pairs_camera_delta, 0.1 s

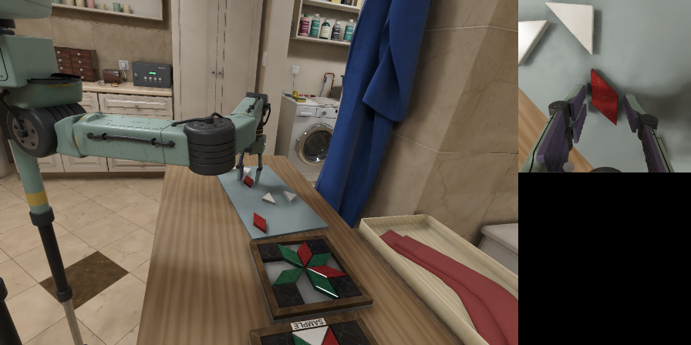R -35 10 919, -10 91 40, 98 16 -12, 47. Base. Camera 422, 10 -91 -40

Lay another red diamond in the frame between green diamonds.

position x=+0 y=+4 z=+2
